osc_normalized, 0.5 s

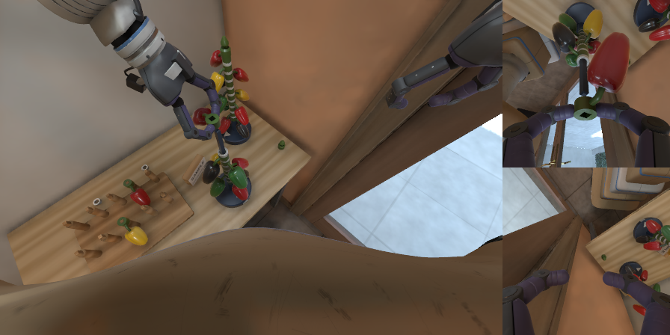R 287 -281 1218, 15 1 -99, -4 100 0, 39, tips 0 -28 130, 0 27 131. L 322 52 1156, -7 -45 -89, 98 -21 2, 21, tips 0 18 130, 0 -20 130. Base. Camera 79 -4 1437, 45 -3 -89, -6 -100 0

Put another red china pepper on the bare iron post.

[0.000, 0.000, 0.000, 0.000, 0.000, 0.000, 0.37, 0.000, 0.000, 0.000, 0.000, 0.000, 0.000, -0.004, -0.018, -0.059, 0.032, 0.002, -0.019, 0.90, 0.000, 0.000, 0.000, 0.000, 0.000, 0.000, 0.000, 0.000, 0.000]
